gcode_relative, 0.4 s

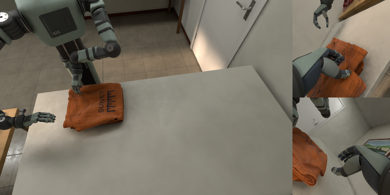R 438 -278 930, 29 65 -70, 29 64 71, 35, tips 13 16 104, 18 63 105, 3 63 105, -11 64 102. L 252 -91 840, 11 -5 -99, -78 61 -12, 35, tips 13 -16 105, 18 -63 105, 3 -64 105, -10 -64 102. Base. Camera 1021 -36 1701, -46 28 -84, 54 84 -2

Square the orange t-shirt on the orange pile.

T1 G91 G1 X0.0 Y0.0 Z0.0 A0.0 B0.0 C0.0 S34.9
T2 G91 G1 X0.0 Y0.0 Z0.0 A0.0 B0.0 C0.0 S11.0
T2 M100 (thumb) 1.1 -20.0 -5.0
T2 M100 (index) -1.1 11.4 -3.0
T2 M100 (middle) 0.0 6.4 -2.0
T2 M100 (ring) 0.0 6.1 0.0
